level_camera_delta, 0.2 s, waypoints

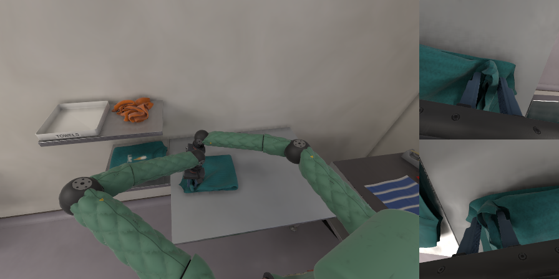R -106 923 824, -35 94 3, 93 35 11, 28. L -85 926 635, -15 98 -9, -98 -16 -12, 28. Base. Camera 966, 1 67 74, 100 -2 0

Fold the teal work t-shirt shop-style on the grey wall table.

R494500500500500499500 L495501499 B500500500
